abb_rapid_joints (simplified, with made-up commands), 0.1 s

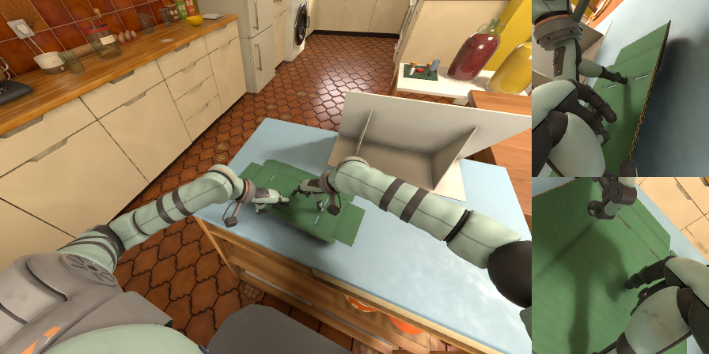R joints 75 19 -72 73 92 -55 1, 497 104 9, 0 -1 -100, 22 98 -1, 62, tips 14 -11 103, 13 91 103, 5 37 62. L joints 15 50 -19 126 76 -68 11, 410 177 36, 11 -13 -99, -63 76 -17, 26, tips 9 -14 89, 13 -68 91, 5 -37 62. Torso joints 224. Base. Camera 140 37 544, 56 33 -76, 44 -90 -6
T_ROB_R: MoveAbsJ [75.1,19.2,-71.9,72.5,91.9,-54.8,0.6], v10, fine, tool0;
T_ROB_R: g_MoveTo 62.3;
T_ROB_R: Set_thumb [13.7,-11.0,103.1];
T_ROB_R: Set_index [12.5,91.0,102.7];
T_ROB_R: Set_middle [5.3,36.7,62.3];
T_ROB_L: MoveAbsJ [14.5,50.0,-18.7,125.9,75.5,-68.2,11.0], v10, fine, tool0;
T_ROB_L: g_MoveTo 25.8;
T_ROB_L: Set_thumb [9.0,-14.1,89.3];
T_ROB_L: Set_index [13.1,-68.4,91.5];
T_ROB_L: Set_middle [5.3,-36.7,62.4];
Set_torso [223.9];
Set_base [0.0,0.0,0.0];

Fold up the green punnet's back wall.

T_ROB_R: MoveAbsJ [75.3,18.0,-73.0,70.7,92.7,-56.4,0.1], v80, fine, tool0;
T_ROB_R: g_MoveTo 47.3;
T_ROB_R: Set_thumb [14.7,-8.2,104.0];
T_ROB_R: Set_index [19.9,74.1,107.7];
T_ROB_R: Set_middle [5.2,36.6,62.6];
T_ROB_L: MoveAbsJ [10.1,49.3,-18.5,126.7,73.4,-65.5,7.7], v200, fine, tool0;
T_ROB_L: g_MoveTo 25.3;
T_ROB_L: Set_thumb [8.0,-13.7,88.8];
T_ROB_L: Set_index [13.3,-69.0,91.6];
T_ROB_L: Set_middle [5.3,-36.6,62.4];
